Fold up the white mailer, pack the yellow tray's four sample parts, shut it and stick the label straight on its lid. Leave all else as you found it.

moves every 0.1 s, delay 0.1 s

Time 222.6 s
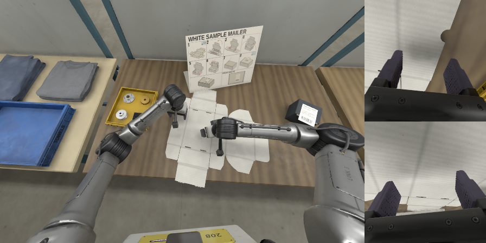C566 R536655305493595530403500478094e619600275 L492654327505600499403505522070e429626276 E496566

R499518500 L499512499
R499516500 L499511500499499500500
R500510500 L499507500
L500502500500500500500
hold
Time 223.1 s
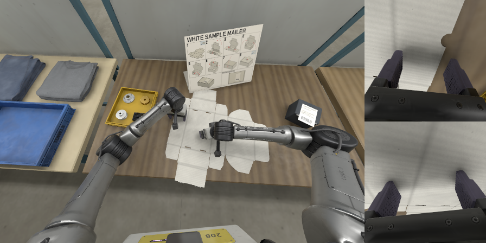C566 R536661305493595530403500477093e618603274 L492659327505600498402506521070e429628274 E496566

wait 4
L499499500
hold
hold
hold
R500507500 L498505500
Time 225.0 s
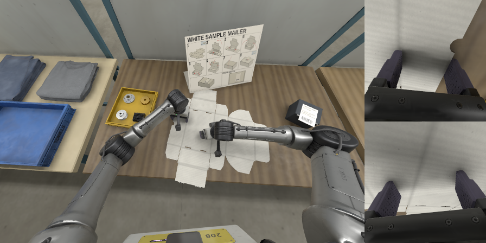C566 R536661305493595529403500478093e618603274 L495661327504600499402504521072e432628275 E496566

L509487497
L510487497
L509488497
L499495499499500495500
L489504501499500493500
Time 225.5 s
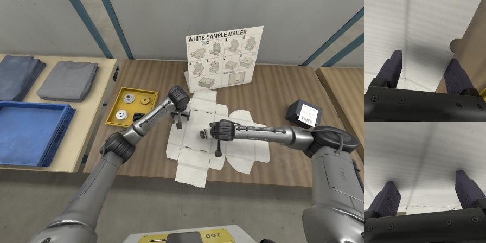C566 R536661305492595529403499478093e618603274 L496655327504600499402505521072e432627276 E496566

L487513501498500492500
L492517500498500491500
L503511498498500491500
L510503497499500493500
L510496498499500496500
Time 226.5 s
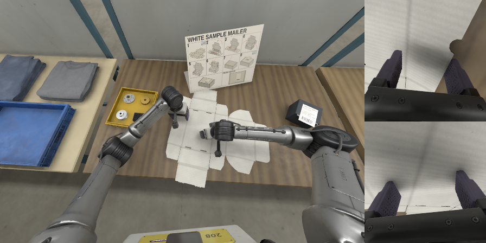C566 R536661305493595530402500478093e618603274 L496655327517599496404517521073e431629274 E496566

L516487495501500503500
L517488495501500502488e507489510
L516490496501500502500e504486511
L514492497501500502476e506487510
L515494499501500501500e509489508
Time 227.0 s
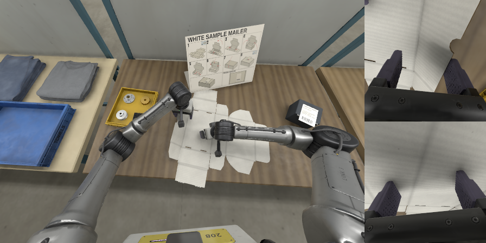C566 R536661305493595530403500478093e618603274 L501648326508600498403508521072e434622279 E496566

L516496501500500501467e510490507
L515498501500500501500e512492506
L512501502501500502471
L504514505502500505500
L495526507502500508484
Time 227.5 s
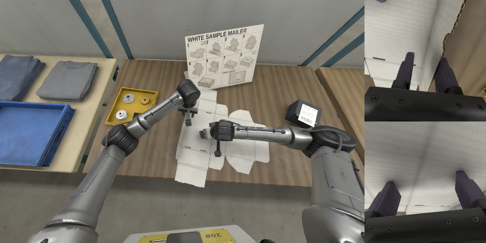C566 R536661305493595530403500478093e618603274 L507647327503600499402504521028e440618282 E496566

L494524506501500504500
L497516504500500499493
L499512502500500498500
L500509500
hold
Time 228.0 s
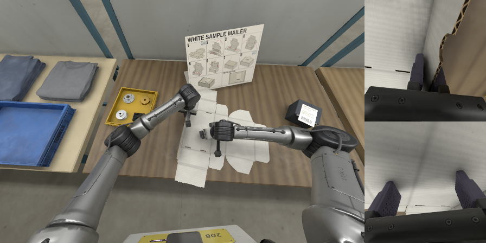C566 R536661305493595530403500478093e618603274 L505657330500600500402500522010e440620281 E496566

hold
hold
L500501499500500500490
hold
hold
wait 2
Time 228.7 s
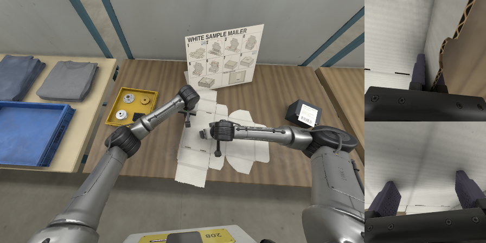C566 R536661305493595530403500478093e618603274 L506658329501600500402501522003e440620281 E496566

hold
hold
hold
R500490508499500502460
R501474519497501505460
R501474535495503509460
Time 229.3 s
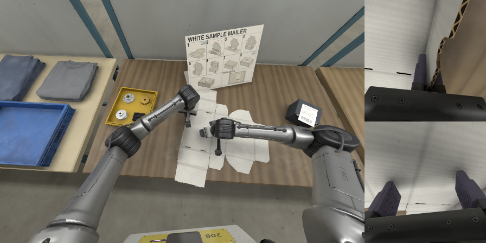C566 R536656309490596528402496479094e619600275 L506657329501600500402501522003e440620281 E496566

R502485547493504511500
R502491552492505513500e496490508
R501492553492505514460
R497495553492505514460
R492498552492505513460
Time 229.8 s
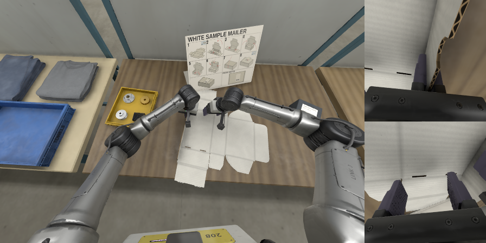C566 R537650336469594515405471490060e615597280 L506657329501600500402501522003e440620281 E496566

R488501551492506513460
R485503551492506514460
R482504550492505513460
R477506546493504512465
R465512531496503508500
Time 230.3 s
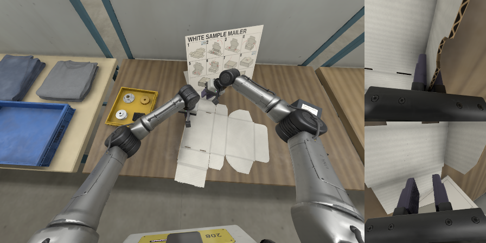C566 R528652364448585505415448505017e593602291 L506657329501600500402501522003e440620281 E496566

R457518515
R464516505e466503509
R477510501
R489505500
R494504500
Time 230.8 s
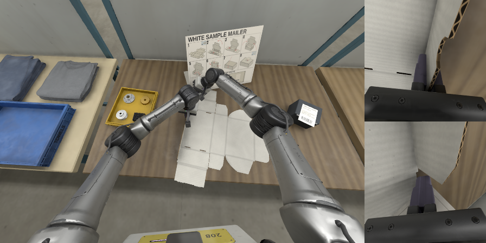C566 R513658368446584505416445506000e577604295 L506657329501600500402501522003e440620281 E496566

hold
R499501500499500500500
hold
R499500500500500500500
hold
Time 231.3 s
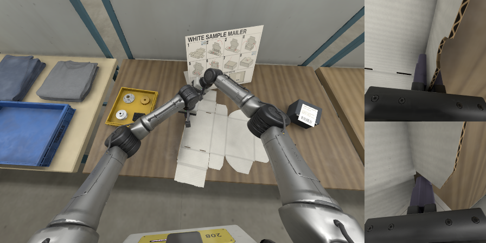C566 R512659368446584504416446507000e575605295 L506657329501600500402501522003e440620281 E496566

L499502498
L499502496
L498502495
L498503495
L498503495
L499502495
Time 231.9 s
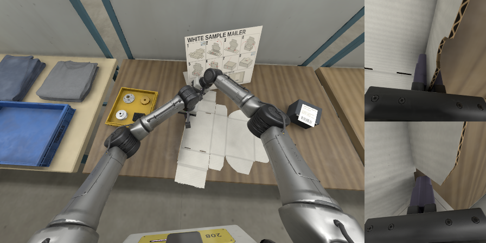C566 R512658368446584504416446507000e575605295 L505657328501600500402501521003e439621280 E496566

L499502496
hold
R500501499 L499503497
hold
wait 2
L499502497
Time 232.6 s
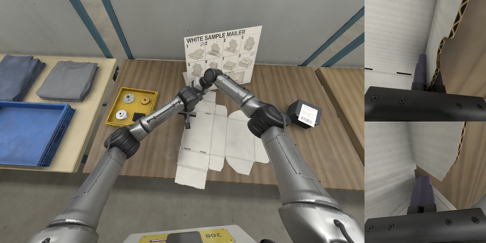C566 R512658368446584504416446507000e576605295 L505657327501600500402501521003e439622280 E496566

L499502496
L499502495
hold
L499502495
L499502495
hold
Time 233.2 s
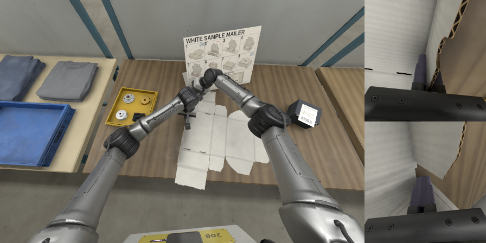C566 R512658368446584504416446507000e576605295 L505657327501600500402500520003e438622280 E496566

hold
L500502495
L500501495
hold
L500501495
L500501495
L500501494
hold
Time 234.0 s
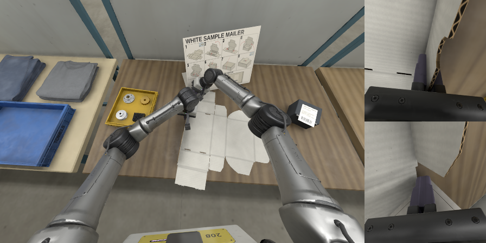C566 R512658368446584504416446507000e576605295 L505657326500600500402500520003e438622279 E496566

L500501494
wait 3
L500501494
hold
L500501494
L500501494
L500501493
hold
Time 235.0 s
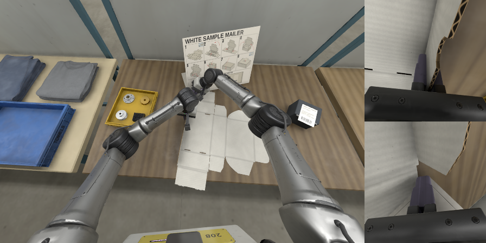C566 R512658367446584504416446507000e576605295 L504657326500600501402500519003e437622279 E496566

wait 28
L501501494
hold
hold
hold
hold
hold
hold
hold
hold
hold
hold
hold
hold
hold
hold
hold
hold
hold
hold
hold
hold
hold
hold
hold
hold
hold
L501502494
hold
hold
L501501494
hold
hold
hold
hold
hold
hold
hold
hold
hold
hold
hold
hold
hold
L501501494
hold
hold
hold
hold
hold
hold
hold
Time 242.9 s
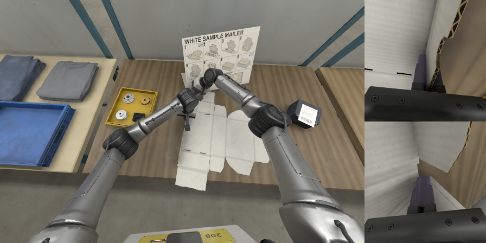C566 R512658367446584504416446507000e576605295 L504657325500600501402500519003e437623279 E496566

hold
hold
hold
hold
hold
hold
hold
hold
hold
hold
hold
hold
L501501494
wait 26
L501501494
hold
hold
hold
hold
hold
hold
hold
hold
hold
hold
hold
hold
hold
hold
hold
L501502493
hold
hold
hold
hold
hold
hold
hold
hold
hold
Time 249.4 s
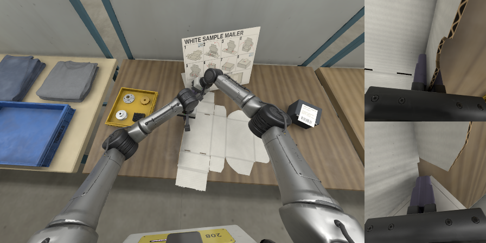C566 R512658367446584504416446507000e576605295 L504657325500600501402500519003e437623279 E496566

hold
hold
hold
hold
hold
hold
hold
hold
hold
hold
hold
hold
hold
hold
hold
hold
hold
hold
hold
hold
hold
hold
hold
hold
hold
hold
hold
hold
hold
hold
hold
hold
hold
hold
L502501493
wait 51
L502501493499503500500
hold
hold
hold
hold
hold
hold
hold
hold
hold
hold
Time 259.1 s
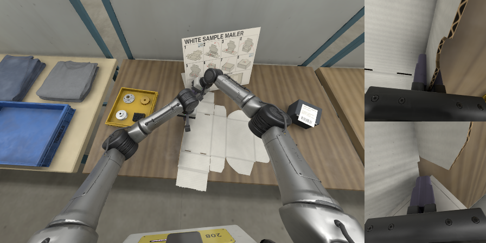C566 R512658367446584504416446507000e576604295 L504657325500600501402500518003e437623279 E496566

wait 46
L502502493
hold
hold
hold
hold
hold
hold
hold
hold
hold
hold
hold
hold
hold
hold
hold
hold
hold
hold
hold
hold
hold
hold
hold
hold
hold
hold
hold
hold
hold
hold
L502501493
hold
hold
hold
hold
hold
hold
hold
hold
hold
hold
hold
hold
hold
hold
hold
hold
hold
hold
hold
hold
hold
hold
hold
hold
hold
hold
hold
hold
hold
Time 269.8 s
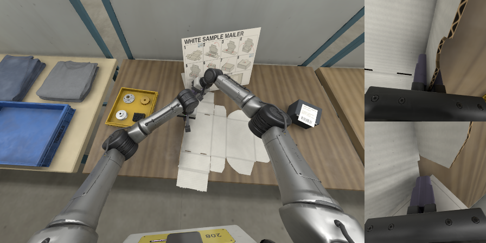C566 R512658367446584504416446507000e576604295 L504657324500600501402500517003e437623279 E496566

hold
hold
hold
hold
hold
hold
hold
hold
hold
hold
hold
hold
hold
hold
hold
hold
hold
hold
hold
L502501493
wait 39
L502502493
hold
hold
hold
hold
hold
hold
hold
hold
hold
hold
hold
hold
hold
hold
L503501493
hold
hold
hold
hold
hold
hold
hold
hold
hold
hold
hold
hold
hold
hold
hold
L503501493499504500500
hold
hold
hold
hold
hold
hold
hold
hold
hold
hold
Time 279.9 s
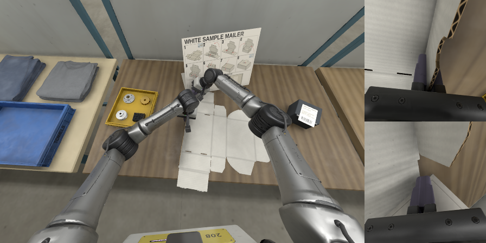C566 R512658367446584503416446507000e576604295 L504657324500600501401499517003e437623279 E496566

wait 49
L503502493499504500500
hold
hold
hold
hold
hold
hold
hold
hold
hold
hold
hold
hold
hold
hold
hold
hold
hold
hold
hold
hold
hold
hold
L503501493
hold
hold
hold
hold
hold
hold
hold
hold
hold
hold
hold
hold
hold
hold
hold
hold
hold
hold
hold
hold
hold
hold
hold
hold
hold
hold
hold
L503501493498503499500
hold
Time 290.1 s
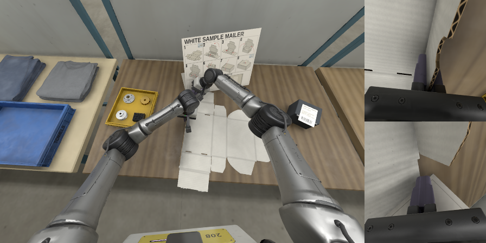C566 R512658367446584503416446507000e576604295 L504657324500600501401499516003e437624278 E496566

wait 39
L503501493
hold
hold
hold
hold
hold
hold
hold
hold
hold
hold
hold
hold
hold
hold
hold
hold
hold
L503501492
hold
L503502492
hold
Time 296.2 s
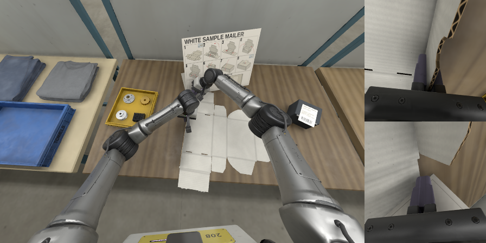C566 R512658367446584503416446507000e577604295 L504657323500600501401500516003e437624278 E496566

hold
hold
L503501492499504500500
hold
L503502491
hold
hold
hold
hold
L502502491
hold
hold
hold
hold
hold
hold
hold
hold
hold
hold
hold
hold
hold
L502502491
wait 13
L502502491
hold
hold
hold
hold
hold
hold
hold
hold
hold
hold
hold
L502502491
hold
hold
hold
hold
hold
hold
hold
hold
hold
hold
hold
L502502491
hold
hold
hold
hold
hold
hold
hold
hold
hold
hold
hold
L502502491
hold
hold
hold
hold
hold
hold
hold
hold
hold
hold
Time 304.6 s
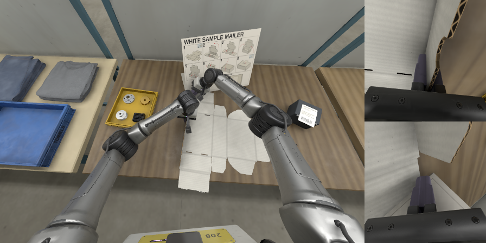C566 R512658367446584503416445507000e577604295 L504657323500600502401500515003e436624278 E496566

hold
hold
L502502491
hold
hold
hold
hold
hold
hold
hold
hold
hold
hold
hold
hold
hold
L502502491
hold
hold
hold
hold
hold
hold
hold
hold
hold
hold
hold
hold
L502502490
hold
hold
hold
hold
hold
hold
hold
hold
hold
hold
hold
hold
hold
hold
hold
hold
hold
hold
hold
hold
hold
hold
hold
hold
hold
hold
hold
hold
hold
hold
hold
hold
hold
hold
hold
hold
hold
L501502491498505500500
hold
hold
hold
hold
hold
hold
hold
hold
hold
hold
hold
hold
hold
hold
hold
hold
L501502490
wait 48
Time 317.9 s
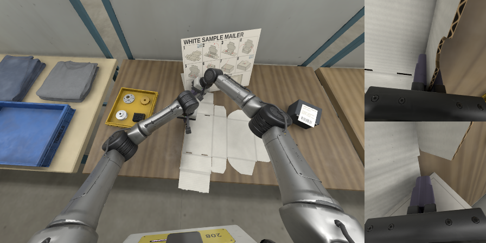C566 R512657367446584503416445506000e577604295 L504657322500600502401500515003e436624278 E496566

hold
hold
hold
hold
hold
hold
L501502490
hold
hold
hold
hold
hold
hold
hold
hold
hold
hold
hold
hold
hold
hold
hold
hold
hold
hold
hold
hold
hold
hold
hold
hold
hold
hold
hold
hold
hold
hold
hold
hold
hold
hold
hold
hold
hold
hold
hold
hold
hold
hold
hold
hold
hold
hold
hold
L501502490
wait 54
L501502490
hold
hold
hold
hold
hold
hold
hold
hold
hold
hold
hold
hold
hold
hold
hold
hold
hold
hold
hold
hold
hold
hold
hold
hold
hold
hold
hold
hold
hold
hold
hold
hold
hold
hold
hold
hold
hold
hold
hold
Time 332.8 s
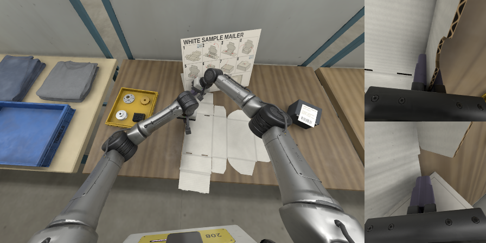C566 R512657367445584503416445506000e577604295 L504657322500600502401500515003e435625277 E496566

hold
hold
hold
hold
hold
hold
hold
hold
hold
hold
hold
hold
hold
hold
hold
L501502490
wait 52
L501502490
hold
hold
hold
hold
hold
hold
hold
hold
hold
hold
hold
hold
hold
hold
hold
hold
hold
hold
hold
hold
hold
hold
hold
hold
L502502490
hold
hold
hold
hold
hold
hold
hold
hold
hold
hold
R500505503
hold
hold
hold
hold
hold
hold
hold
hold
hold
hold
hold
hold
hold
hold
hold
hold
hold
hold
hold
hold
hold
L502502490
hold
hold
hold
hold
hold
hold
hold
hold
hold
hold
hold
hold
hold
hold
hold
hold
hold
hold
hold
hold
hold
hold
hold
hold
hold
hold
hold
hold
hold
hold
L502502490
hold
hold
hold
hold
hold
hold
hold
hold
hold
hold
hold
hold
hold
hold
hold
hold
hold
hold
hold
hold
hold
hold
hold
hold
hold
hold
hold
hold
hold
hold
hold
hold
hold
L502502490
hold
hold
hold
hold
hold
hold
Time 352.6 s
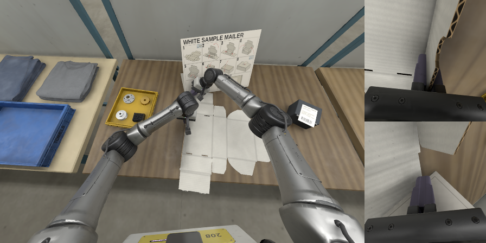C566 R512657367445584503417445506000e577604295 L503657321500600501401500515003e435625277 E496566

hold
hold
hold
hold
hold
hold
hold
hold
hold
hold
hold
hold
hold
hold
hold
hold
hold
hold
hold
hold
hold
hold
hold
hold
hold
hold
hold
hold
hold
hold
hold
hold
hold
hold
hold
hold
L502502490
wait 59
L503502490
hold
hold
hold
hold
hold
hold
hold
hold
hold
hold
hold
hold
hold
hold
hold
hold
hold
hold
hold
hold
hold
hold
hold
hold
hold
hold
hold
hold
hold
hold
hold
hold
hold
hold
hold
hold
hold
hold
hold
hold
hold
L503502490
hold
hold
hold
hold
hold
hold
hold
hold
hold
hold
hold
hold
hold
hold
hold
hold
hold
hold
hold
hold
L503502490498505500500
hold
hold
hold
hold
hold
hold
hold
hold
hold
hold
hold
hold
hold
hold
hold
hold
hold
L503502490
hold
hold
L502502494498504500500
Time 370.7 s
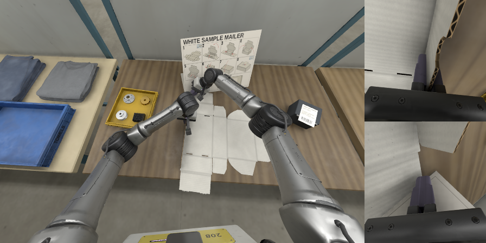C566 R512657367445584503417445506000e577604295 L504657321500600501401500514003e436625277 E496566

L501502498498503500500
L500501502499502500500
L499500505500501500500
L503499505500500500500
L508500503
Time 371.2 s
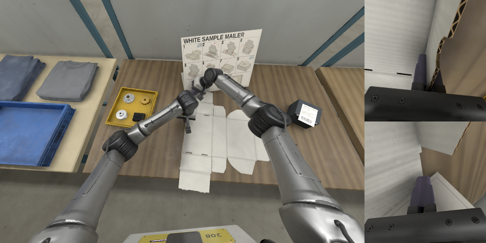C566 R512658368446584504416445507000e576604295 L504657323500600499401500514003e437624278 E496566

L511501501
L511501501
L511501501
L512501501
L512501501
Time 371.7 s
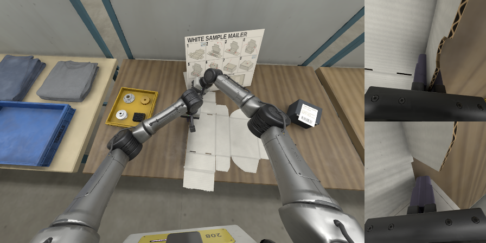C566 R512658368446584504416446507000e576605295 L509657324500600499401500513003e442623279 E496566

L510501500
L507501498
L504501496
L502501494
L502501492
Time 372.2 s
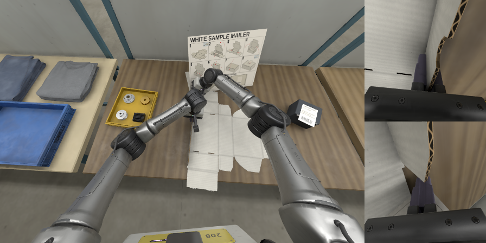C566 R512658368446584504416446507000e576605295 L512657324500600500401500513003e445623279 E496566

L502502491e496501500
L502502490
hold
hold
L502502492
hold
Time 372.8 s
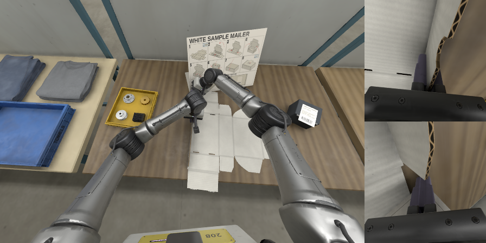C566 R512658367446584503416446507000e576604295 L512657323500600501401500512003e443623279 E496566

hold
hold
hold
hold
hold
hold
hold
hold
hold
hold
hold
hold
hold
hold
L502502492
hold
hold
hold
hold
hold
hold
hold
hold
L502502491
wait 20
L502502491
hold
hold
hold
hold
hold
hold
hold
hold
hold
hold
hold
L501502491
hold
hold
hold
hold
hold
hold
hold
hold
hold
hold
L502502491
hold
hold
hold
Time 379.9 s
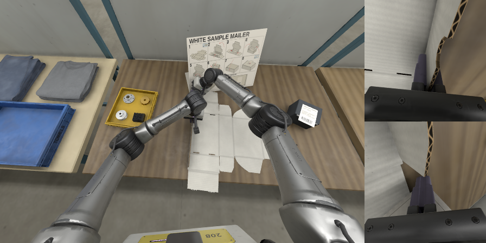C566 R512657367446584503416445506000e577604295 L512657322500600501401500512003e443623279 E496566

hold
hold
hold
hold
hold
hold
hold
hold
hold
hold
L501502491
hold
hold
hold
hold
hold
hold
hold
hold
hold
hold
L502502490
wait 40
L502502490
hold
hold
hold
hold
hold
hold
hold
hold
hold
hold
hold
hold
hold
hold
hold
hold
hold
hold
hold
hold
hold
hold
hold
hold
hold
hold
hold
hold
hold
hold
